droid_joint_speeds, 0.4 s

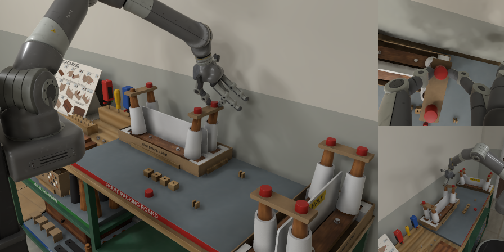R joints -38 48 -54 94 46 53 20, 740 15 1060, 34 3 -94, 27 -96 6, 27, tips 0 -27 176, 30 121 161, 0 24 178, -30 120 161. Torso joints 857. Base. Camera -206 -923 1515, 60 70 -39, 75 -66 0

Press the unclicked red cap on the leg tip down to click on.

[-0.01, -0.02, -0.02, -0.01, -0.03, 0.02, 0.01, 0.84, 0.000, 0.000, 0.000, 0.000, 0.000, 0.000, 0.000, 0.000, 0.000, 0.000, 0.000, 0.000, 0.000, 0.000, 0.000, 0.000]
